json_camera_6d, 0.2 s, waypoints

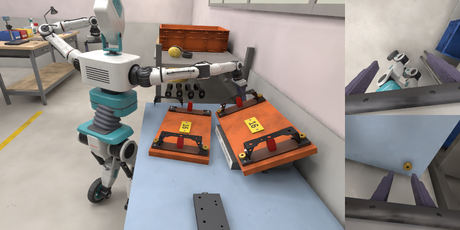R 491 -110 1454, 35 79 51, -21 -46 86, 46. L -548 -414 1543, -4 88 48, 85 -22 49, 128. Base. Camera 1497, 4 -88 -47
{"right": {"position": [0.491, -0.110, 1.454], "rotation": [-0.912, 0.411, -0.005, -0.212, -0.461, 0.861], "gripper": 0.046}, "left": {"position": [-0.548, -0.414, 1.543], "rotation": [-0.533, -0.421, 0.734, 0.845, -0.223, 0.486], "gripper": 0.128}, "base": [0.000, 0.000, 0.000]}

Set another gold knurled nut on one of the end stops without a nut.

{"right": {"position": [0.493, -0.104, 1.459], "rotation": [-0.907, 0.422, 0.000, -0.218, -0.469, 0.856], "gripper": 0.046}, "left": {"position": [-0.548, -0.414, 1.543], "rotation": [-0.533, -0.421, 0.734, 0.845, -0.223, 0.486], "gripper": 0.128}, "base": [0.000, 0.000, 0.000]}
